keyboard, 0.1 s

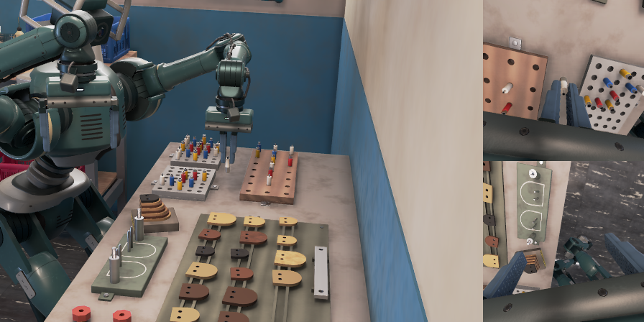R -283 393 1174, 0 100 0, -96 0 -28, 110. L -10 535 1529, 0 100 0, -99 0 11, 10. Base. Camera 640, 1 33 94, 100 -4 0

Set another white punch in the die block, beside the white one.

L> a24 s1 x3
